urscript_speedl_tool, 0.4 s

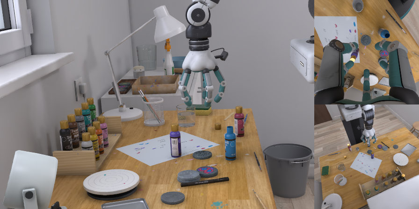R 113 331 1380, 0 100 0, -33 0 -94, 77, tips 0 -47 147, 44 -14 147, 27 37 147, -27 37 147, -44 -14 147. Camera 1268, -2 24 97, 100 6 0

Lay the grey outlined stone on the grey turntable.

speedl(in_tool([0.000, 0.000, 0.110, 0.00, 0.00, 0.00]), a=5)
rq_move(130)
set_thumb([0.000, 0.000, 0.000])
set_index([0.000, 0.000, 0.000])
set_middle([0.000, 0.000, 0.000])
set_ring([0.000, 0.000, 0.000])
set_little([0.000, 0.000, 0.000])
